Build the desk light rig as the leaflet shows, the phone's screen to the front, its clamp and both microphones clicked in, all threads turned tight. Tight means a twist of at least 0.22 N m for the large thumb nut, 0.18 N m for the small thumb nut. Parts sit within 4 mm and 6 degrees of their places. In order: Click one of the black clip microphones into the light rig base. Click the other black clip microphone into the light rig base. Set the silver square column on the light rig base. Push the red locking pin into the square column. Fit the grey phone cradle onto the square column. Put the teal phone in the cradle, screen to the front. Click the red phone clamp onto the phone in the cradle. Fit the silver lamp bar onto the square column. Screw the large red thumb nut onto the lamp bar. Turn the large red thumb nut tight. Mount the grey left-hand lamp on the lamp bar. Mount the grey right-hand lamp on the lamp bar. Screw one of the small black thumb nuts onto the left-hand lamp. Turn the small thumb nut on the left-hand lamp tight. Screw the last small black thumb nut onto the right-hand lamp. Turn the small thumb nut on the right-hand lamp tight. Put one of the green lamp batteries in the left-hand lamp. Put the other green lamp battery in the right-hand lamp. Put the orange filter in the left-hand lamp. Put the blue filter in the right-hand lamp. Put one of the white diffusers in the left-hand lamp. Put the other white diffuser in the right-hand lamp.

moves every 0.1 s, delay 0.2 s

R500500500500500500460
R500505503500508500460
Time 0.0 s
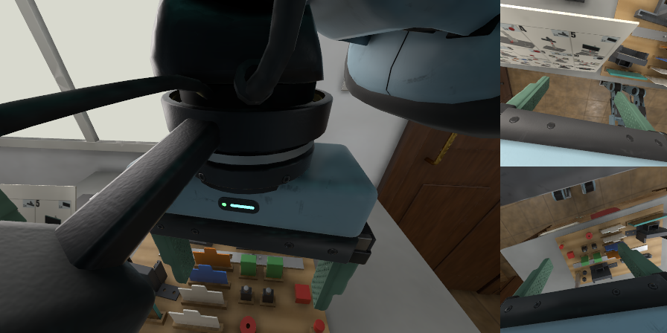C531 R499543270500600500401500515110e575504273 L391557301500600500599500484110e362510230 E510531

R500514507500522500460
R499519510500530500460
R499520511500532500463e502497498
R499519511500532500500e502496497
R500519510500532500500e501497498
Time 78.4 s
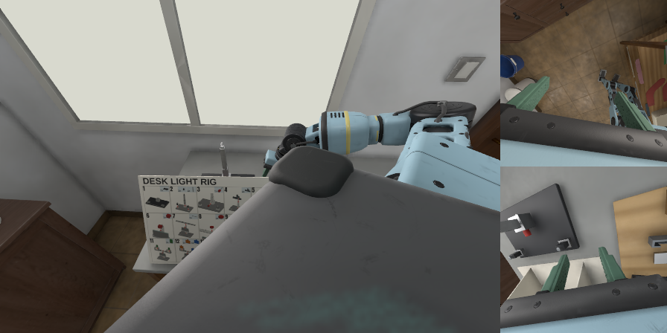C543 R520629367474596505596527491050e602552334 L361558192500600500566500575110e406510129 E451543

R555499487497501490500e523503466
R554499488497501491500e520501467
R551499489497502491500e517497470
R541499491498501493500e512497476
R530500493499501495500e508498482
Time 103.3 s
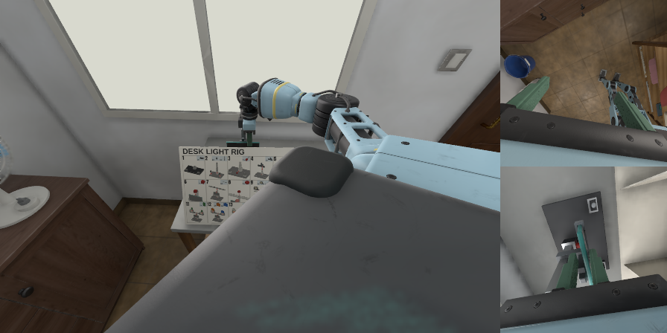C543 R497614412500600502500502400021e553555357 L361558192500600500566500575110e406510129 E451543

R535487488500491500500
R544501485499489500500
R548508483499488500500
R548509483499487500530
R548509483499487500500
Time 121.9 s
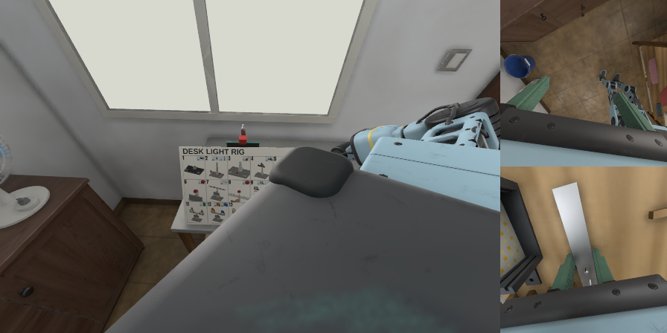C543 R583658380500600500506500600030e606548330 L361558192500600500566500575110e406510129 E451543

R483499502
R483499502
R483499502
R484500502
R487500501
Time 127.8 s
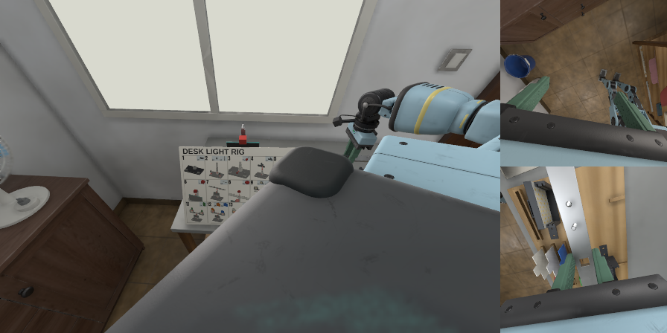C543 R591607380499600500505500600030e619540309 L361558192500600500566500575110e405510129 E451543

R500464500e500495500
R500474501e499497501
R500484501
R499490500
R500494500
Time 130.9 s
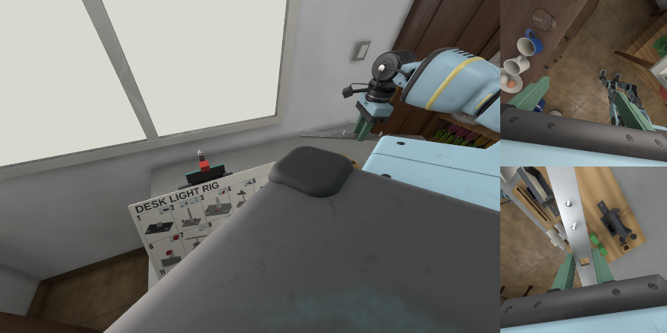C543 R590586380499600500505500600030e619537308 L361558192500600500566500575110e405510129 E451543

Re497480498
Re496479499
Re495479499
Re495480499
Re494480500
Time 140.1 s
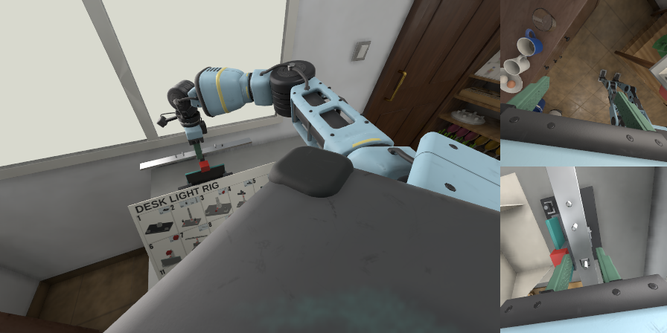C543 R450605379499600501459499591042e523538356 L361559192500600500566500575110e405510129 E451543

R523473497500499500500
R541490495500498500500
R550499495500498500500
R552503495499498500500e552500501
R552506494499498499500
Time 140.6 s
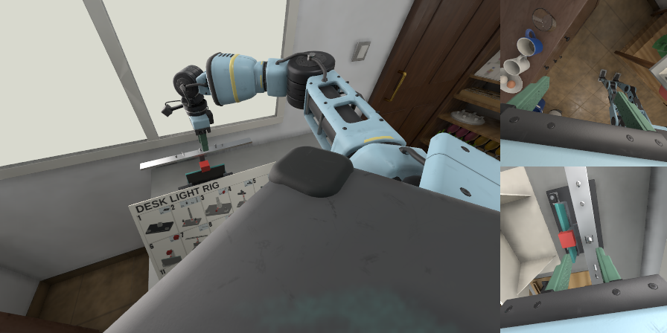C543 R460595378499600502458498591042e535534357 L361559192500600500566500575110e406510130 E451543

R551508493499498499510
R551511494500497499500
R551513495500497500500
R550514495499498500500
R550513494499498499500
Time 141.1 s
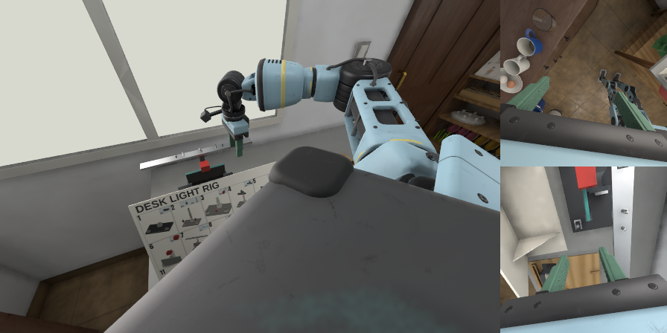C543 R488599376499600502454498589052e564537355 L361559192500600500566500575110e406510129 E451543

R550513494499498499500
R550513494500498500500
R551514494500498500500
R551513495500498499500
R550513495500498499500e535519469
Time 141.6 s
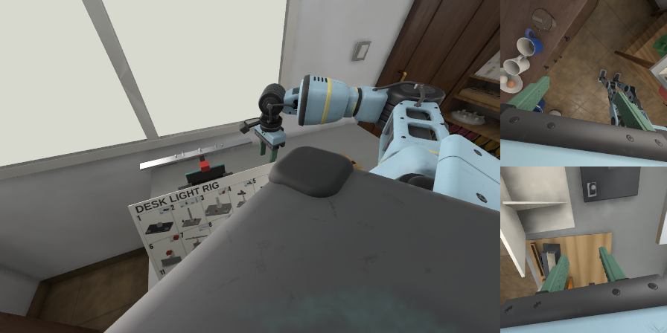C543 R516606373499600501450499587052e589546345 L361559192500600500566500575110e406510129 E451543

R549513494499498499500e532520466
R549513494499498500500
R550513495500497500500
R551514495
R551513495500498499500e520510463
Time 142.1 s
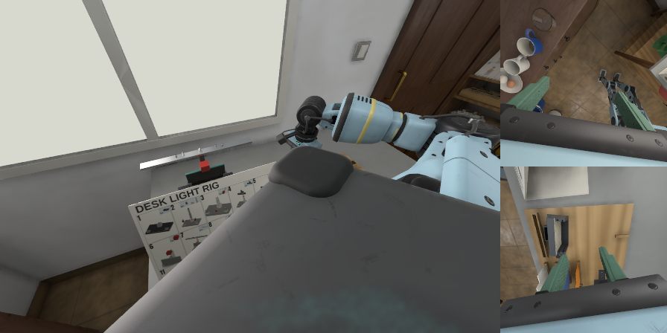C543 R544613370499600501447499585052e609557326 L361558192500600500566500575110e406510129 E451543

R550513495500498499500e517512463
R550513495500498499500e514508466
R551513495500498500500e512504467
R550513494500498500500e510502469
R550513494500498499500e507502474
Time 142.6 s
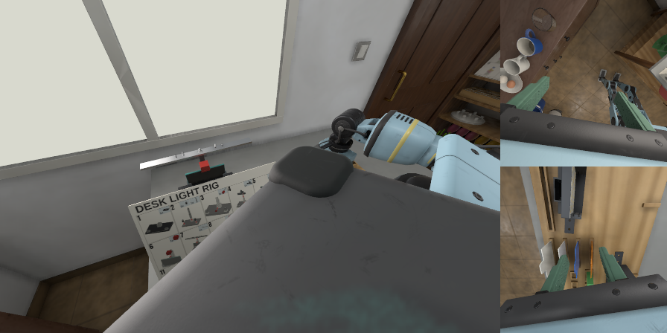C543 R573621368500600500443499582052e619562306 L361559192500600500566500575110e405510130 E451543

R550514495500498499500e506501477
R548518495500498500500e504502481
R546523495500498500500e502504486
R541529496500498499500e500507491
R535532496500498499500e499509495
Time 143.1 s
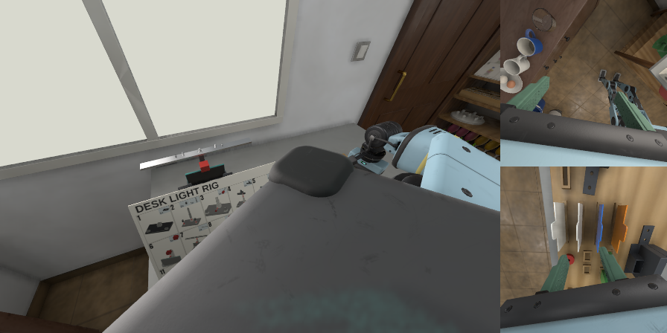C543 R600629365499600500440499580052e623563292 L360559192500600500566500575110e405510130 E451543

R525528497e498508499
R517521498e498507500
R509515499
R504509500
R502505500
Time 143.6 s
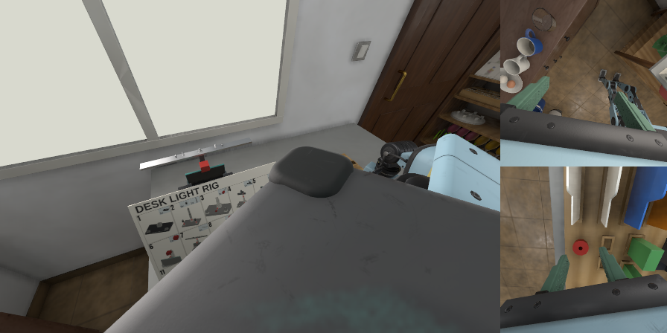C543 R618644363500600500438500578052e623567289 L361559192500600500566500575110e405510129 E451543

hold
hold
hold
R499504499500493500500
R499508498500487501500
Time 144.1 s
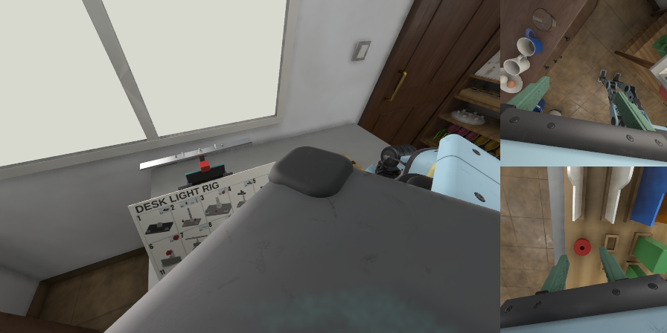C543 R619647363500600500438500578052e623568289 L361558192500600500566500575110e405510129 E451543

R500511498499486501500
R500512499499488501500e498506503
R499513500500492501500
R500513499
R500511500
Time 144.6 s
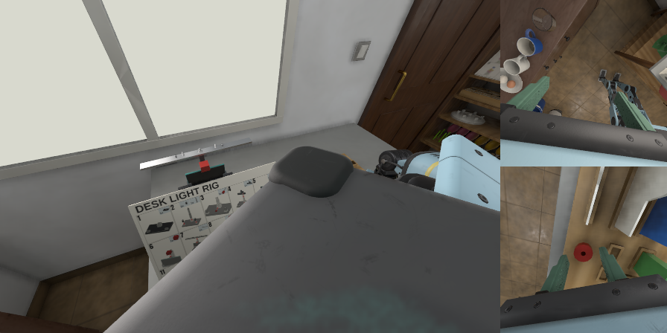C543 R618652363498600499423499563052e622569291 L361559192500600500566500575110e405510129 E451543

R500507500
R500504500
hold
hold
R500499500500500500460
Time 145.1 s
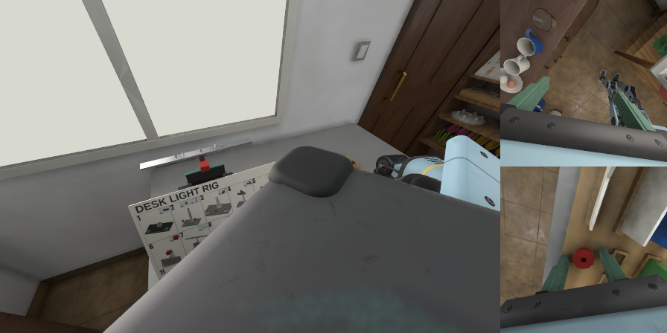C543 R618657363498600499422499562052e621571291 L361559192500600500566500575110e405510130 E451543

R500500500500500500460
R500500500500500500460
R500500500500500500467
hold
hold
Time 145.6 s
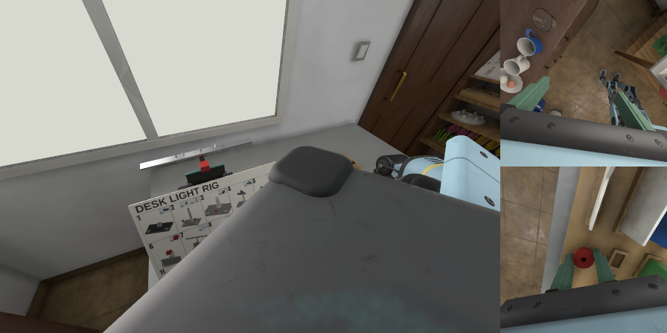C543 R618656363499600499422499562032e621571292 L361559192500600500566500575110e405510130 E451543

R499482500500499500500e503493496
R496463500e506484493
R486456501500497500500e506482494
R476457503500494500500e504484499
R468461505499493500500e502487504
R461467505499491500500e500490509
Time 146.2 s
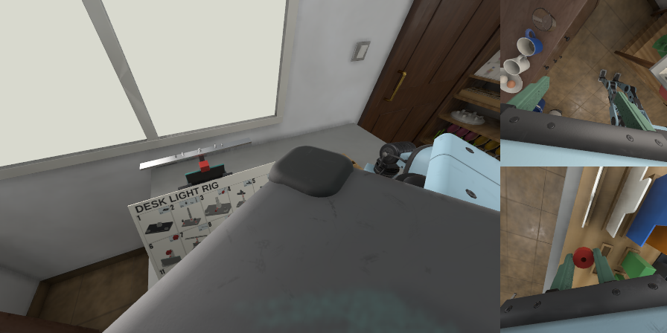C543 R614641363499600500420499559032e623566289 L360559192500600500566500575110e405510130 E451543

R456475506500490500500e499491513
R452482506500489500500e497495518
R450485506500488500500e495497523
R450486506500488501500e493496526
R451487506500489501500e491496529
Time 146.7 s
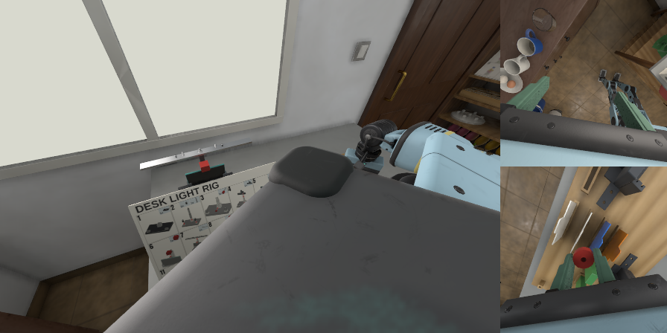C543 R591626365500600500410500543032e623560295 L361559192500600500566500575110e405510130 E451543

R450487506500489500500e489496532
R450486506500488500500e486494535
R450487506500488500500e484494535
R450487506500489500500e481494536
R450487506500489501500e477493537
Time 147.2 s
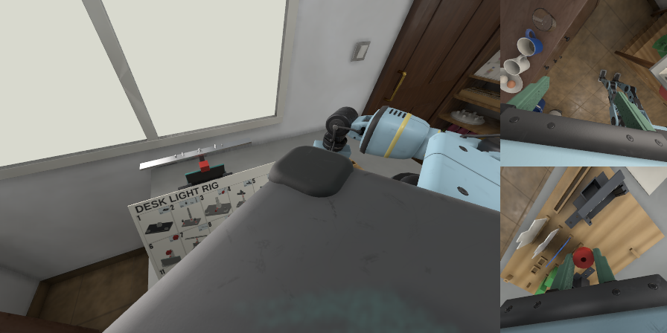C543 R563619369500600500402500522032e617558311 L360559192500600500566500575110e405510130 E451543

R451487506500488501500
R451487506500488500500
R450486507500489500500
R450487506500489500500
R451487506500488500500
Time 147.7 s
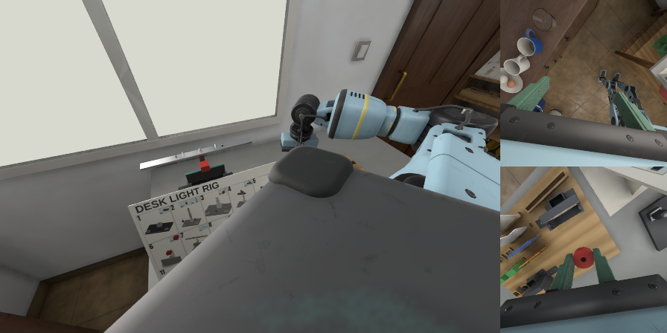C543 R535611371500600500400500500032e604553332 L361558192500600500566500575110e405510129 E451543

R451486506500488501500
R451486506500489501500
R450487506500488500500e457484523
R450487506501488500500e454483520
R450486507501489500500e455485516
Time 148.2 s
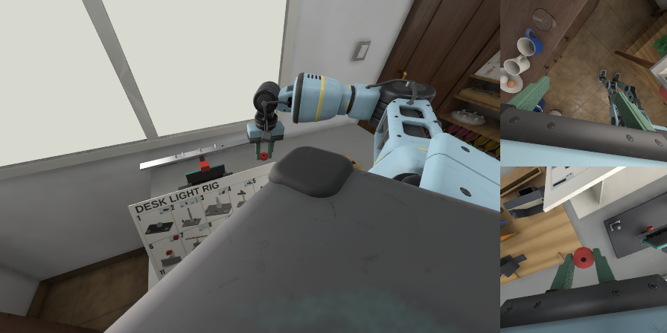C543 R508604374500600499403500477032e583545348 L361558192500600500566500575110e405510129 E451543

R450487507500489500500e453487513
R451488506500488500500
R450487506501488501500
R450489506501489500500
R451493507500489500500
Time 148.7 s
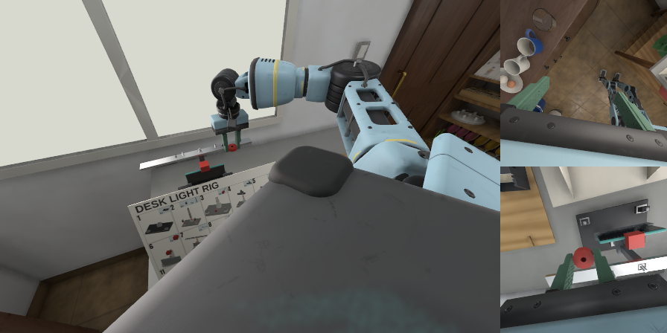C543 R479597378501600500410500456032e556537357 L360559192500600500566500575110e405510130 E451543

R454497506500489500500
R463501505501491501500
R473503504501493501500
R484503503501496500500
R490502501501498500500
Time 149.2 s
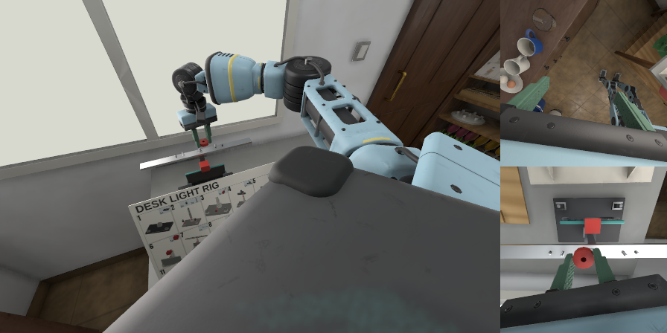C543 R456595380500600500420500439032e531536357 L360559192500600500566500575110e406510130 E451543

R496502501
R499501500
hold
hold
R500506500e500499500
R500511499
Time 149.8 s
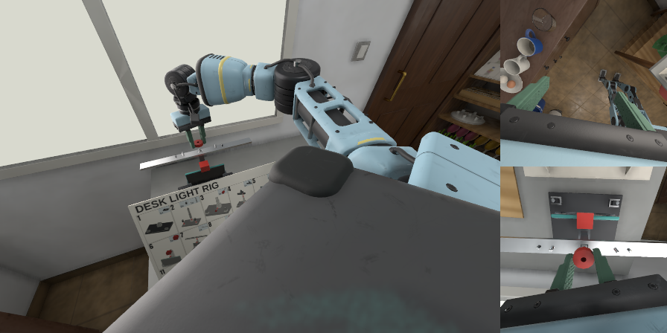C543 R451595381500600501422501437032e525537356 L360559192500600500566500575110e405510130 E451543

R500510499500499501500
R500507500
hold
hold
hold
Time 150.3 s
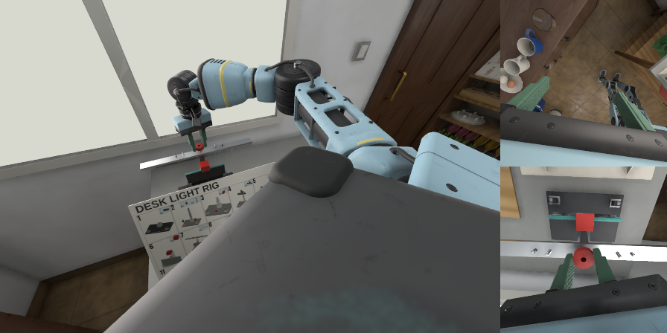C543 R452599380499600501423500437032e525537356 L361558192500600500566500575110e405510129 E451543

R500503500
R500505500500504500500
R500504500500523500500
R500502500500544500500
R500502500500552500500
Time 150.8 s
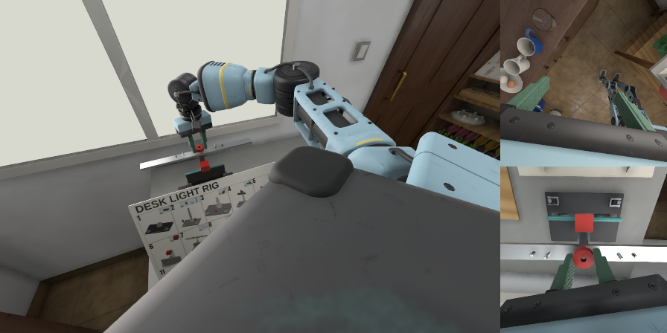C543 R451601380500600500418500442032e525538356 L361559192500600500566500575110e405510129 E451543

R500502501500554501500e499497500
R500502501500555501500
R500502501500554500500
R500502500500554500500
R501502500500554500500e500495499
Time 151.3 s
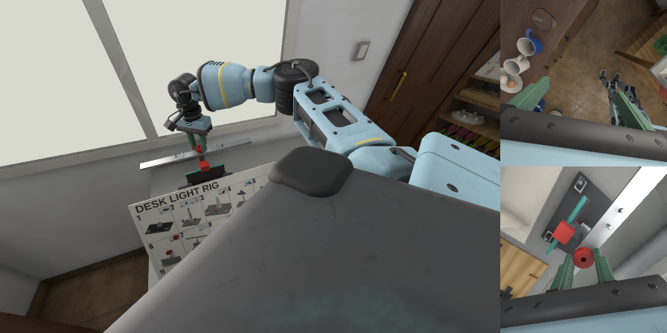C543 R451601380499600500407499537032e525537356 L361559192500600500566500575110e405510130 E451543

R501502500500555500500
R501502500500555500500
R501502501500554500500
R501501501500554500500
R501501500500554500500e498495499
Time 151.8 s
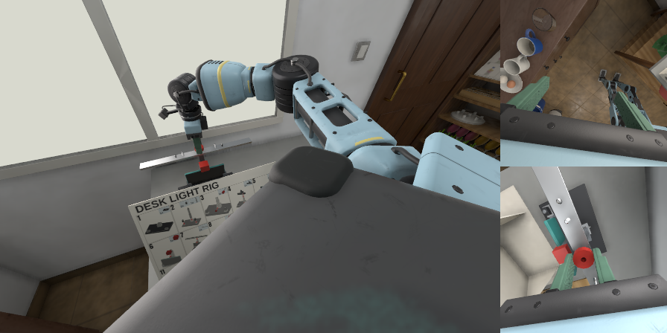C543 R451601380499600500484499599032e524535356 L361559192500600500566500575110e405510130 E451543

R501501500500554500500
R501501500500554500500
R501501500499554500500
R500501500499554500500e496494498
R500501500499554500500
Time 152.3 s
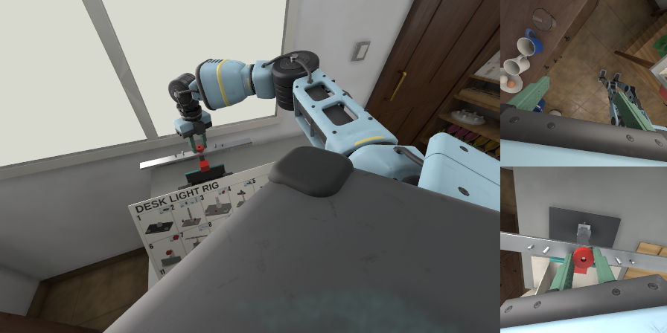C543 R451601381499600501577500564032e524534355 L361559192500600500566500575110e405510130 E451543

R500501500500554500500
R500501500499554500500
R501501500499554500500
R501501499500554500500
R500501499500554500500e497493498
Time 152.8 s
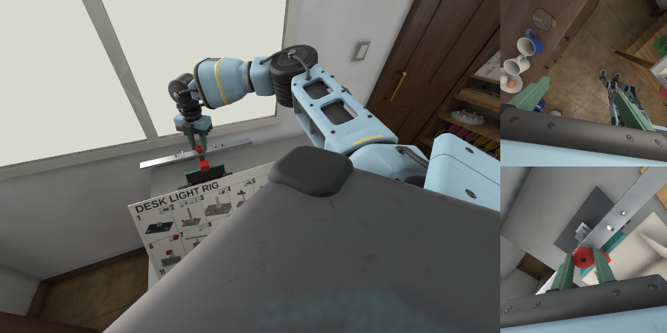C543 R451601381499600500594501466032e523531355 L360559192500600500566500575110e405510130 E451543

R500501500499554500500
R500501500499554500500
R500501500499550500500
R500501500500531500500
R501501499500510500510
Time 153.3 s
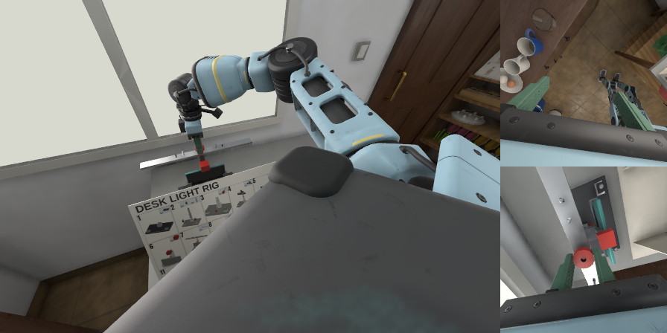C543 R451601381500600500520501402032e522528354 L361559192500600500566500575110e405510130 E451543

hold
R500500500500500500500
hold
R499499500500496500500
R500500500500477500500
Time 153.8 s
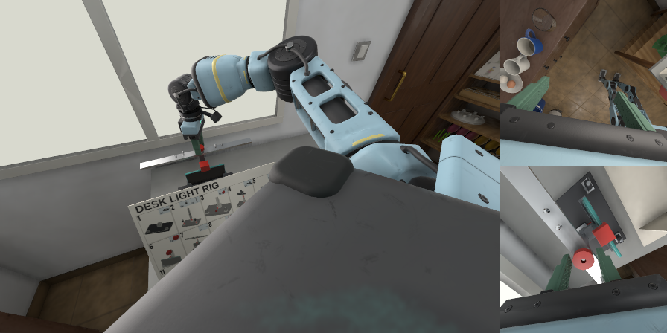C543 R452601380500600501502501400042e522528353 L361558192500600500566500575110e405510129 E451543

R500501501500457500500
R500501501500448499500e500503501
R500500500500447499500
R499499500500446500500
R500499500500446500500
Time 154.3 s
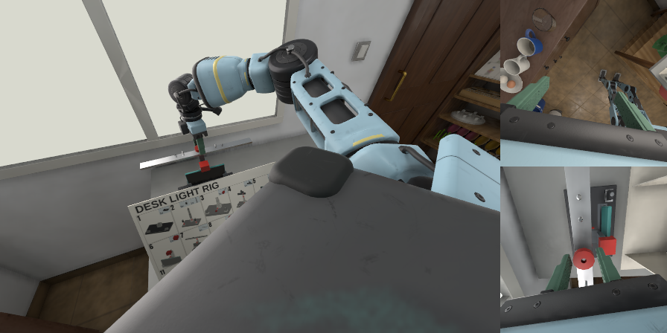C543 R452601380500600500562500422042e523529354 L361558192500600500566500575110e406510129 E451543

R501501500500447499500
R500501500500447499500
R499500501500446500500
R500501500500446500500e500502500
R500500500500447500500
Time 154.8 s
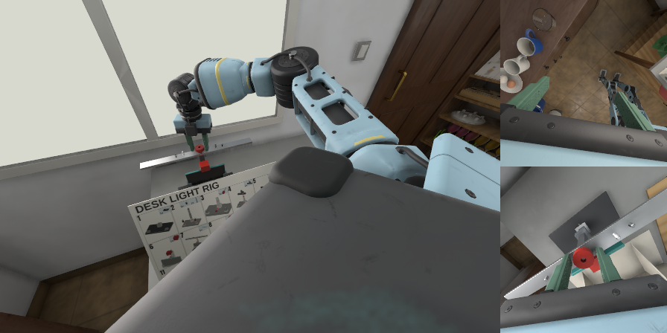C543 R452601380500600500599500513042e523532355 L361558192500600500566500575110e406510129 E451543

R499499500500446500500
R500502500500446499500
R500501500500446499500
R500500500500447500500
R500500499500447500500
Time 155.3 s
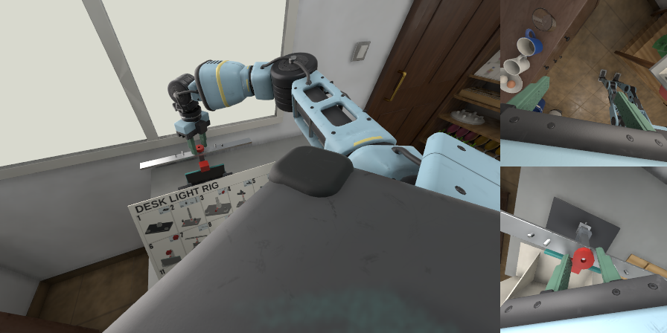C543 R451601381500600500540500592042e523534355 L360559192500600500566500575110e405510130 E451543

R500500499500447500500e500501501
R500500500500446500500
R500500500500446500500
R500500500500447499500
R500500500500447499500
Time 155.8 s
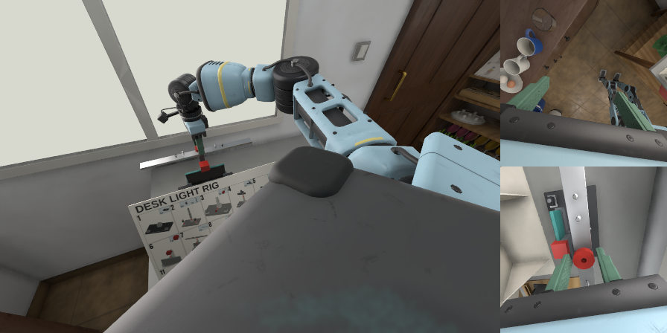C543 R451601380499600500442499581042e524536356 L361559192500600500566500575110e405510129 E451543

R500500500500446500500e500500500
R500500500500447500500
R500500500500447499500
R501501500500447499500
R500500500500446500500
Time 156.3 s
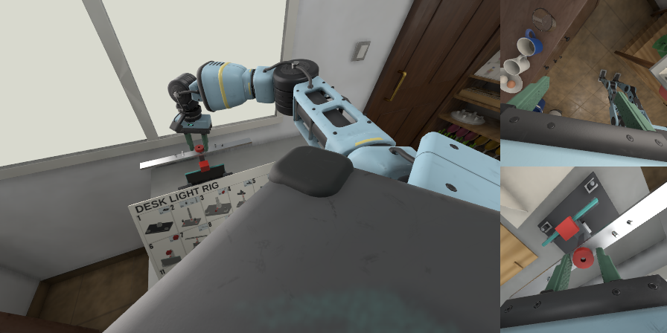C543 R451601380499600500400499493042e525537356 L360559192500600500566500575110e405510130 E451543

R500500500500446500500
R500500499500450499500
R500500500500469499500
R500500500500489500500
R500500500e500496500
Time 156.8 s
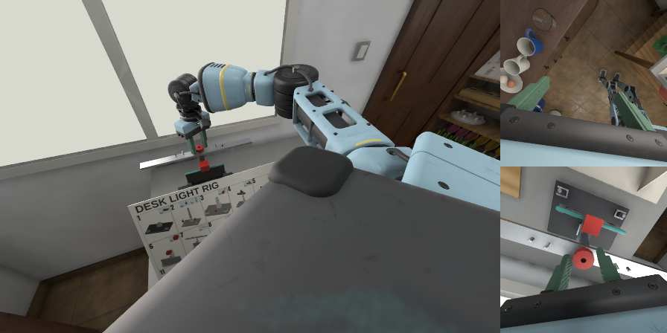C543 R451601380500600500448500414042e525540356 L360559192500600500566500575110e405510130 E451543

hold
hold
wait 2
R500500500500501500482
hold
hold
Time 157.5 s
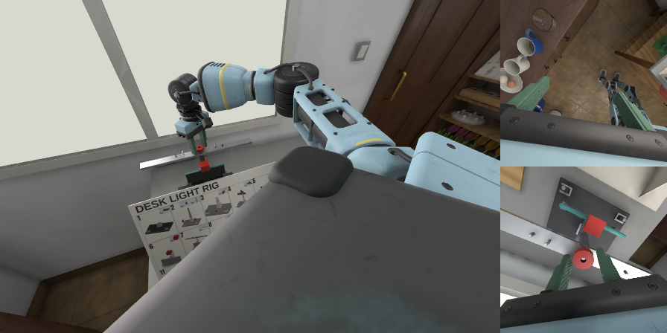C543 R452601380500600500452500412042e525539356 L361559192500600500566500575110e405510129 E451543

hold
R500500500500512500500
R499501500500534500500
R499501500500548500500
R500501500500553500500
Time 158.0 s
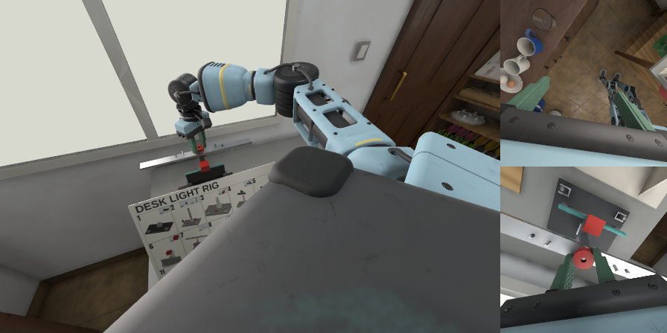C543 R452601380500600500445500416032e525539356 L361559192500600500566500575110e405510129 E451543

R500501500500554501500
R501501500500554501500e500495500
R500501500500554500500
R500501500500553500500
R500501500500553500500
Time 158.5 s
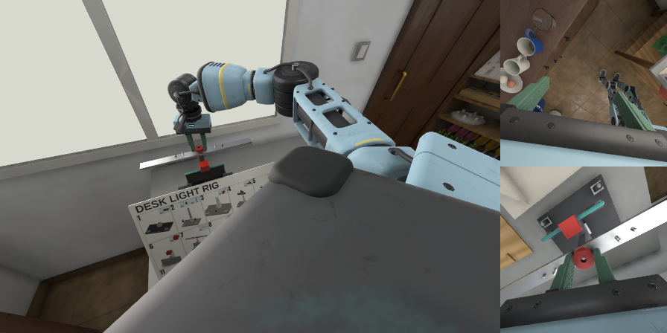C543 R451601380499600500400499500032e525538356 L361559192500600500566500575110e405510130 E451543

R501501501500554500500
R501501500500554500500e498495499
R501501500500554500500
R501501500499554500500
R500501500499554500500
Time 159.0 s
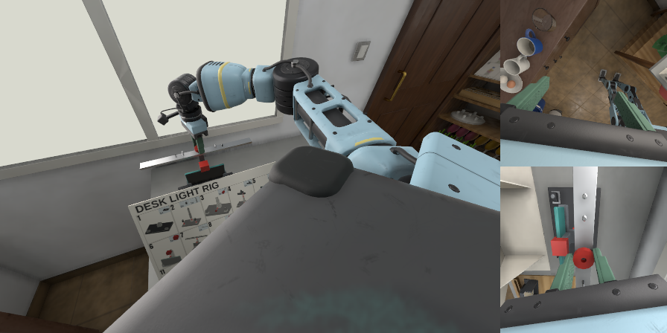C543 R451601380499600500448499585032e524536356 L360559192500600500566500575110e405510130 E451543

R500501500499554500500
R501501500499553500500e497495499
R501501500499554500500
R500501499499554500500
R500501499499553500500
